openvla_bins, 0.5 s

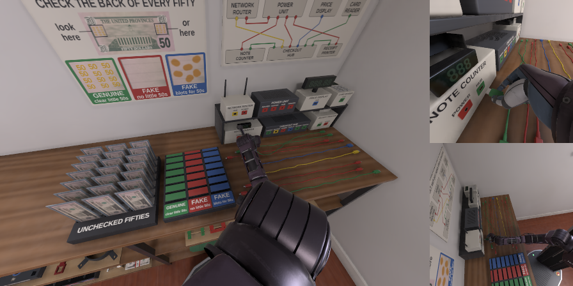R 201 -14 826, -14 10 98, 97 -17 16, 5, tips 15 26 104, 13 50 105, 6 38 53, -9 36 47, -18 35 42. Base. Head -52 45. Camera 623, 0 -71 -71

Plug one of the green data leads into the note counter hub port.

129 121 136 126 129 122 0 127 128 127 128 128 128 128 128 128 128 128 128 128 128 128 128 128 128 128 128
